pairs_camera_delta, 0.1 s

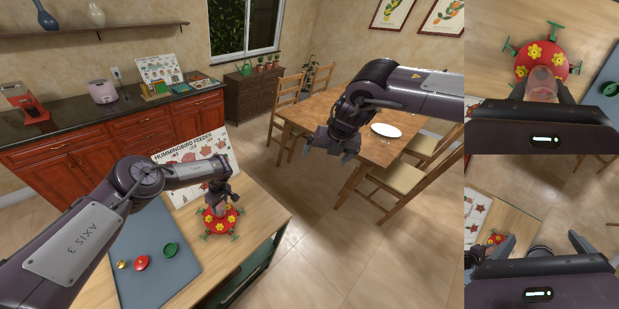R 304 8 582, 9 53 84, 95 22 -24, 110. L -56 235 784, 1 75 66, -67 50 -56, 57. Base. Camera 805, 0 -75 -66

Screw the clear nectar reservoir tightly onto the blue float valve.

R: position x=+0 y=+0 z=+0 | L: position x=+0 y=+0 z=+0 rotation rx=-0.1 ry=+0.0 rz=+0.0 grip=+11
